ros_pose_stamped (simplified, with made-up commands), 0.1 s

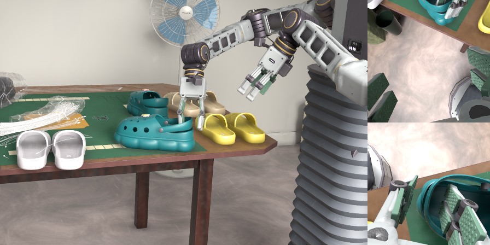R 520 -275 84, 18 41 -90, 87 -49 -5, 46. L 432 -61 234, 39 -32 -86, -69 -72 -4, 112. Camera 1184 1324 585, -36 -89 -28, -93 36 6
right_pose: {position: {x: 0.5202, y: -0.2751, z: 0.0845}, orientation: {x: -0.842, y: -0.488, z: -0.183, w: 0.137}}
right_gripper: {position: 0.0460}
left_pose: {position: {x: 0.4316, y: -0.0610, z: 0.2344}, orientation: {x: 0.894, y: -0.364, z: 0.249, w: 0.076}}
left_gripper: {position: 0.1120}

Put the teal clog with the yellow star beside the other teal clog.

right_pose: {position: {x: 0.5199, y: -0.2751, z: 0.0838}, orientation: {x: -0.843, y: -0.487, z: -0.183, w: 0.136}}
left_pose: {position: {x: 0.4316, y: -0.0611, z: 0.2343}, orientation: {x: 0.894, y: -0.364, z: 0.249, w: 0.076}}
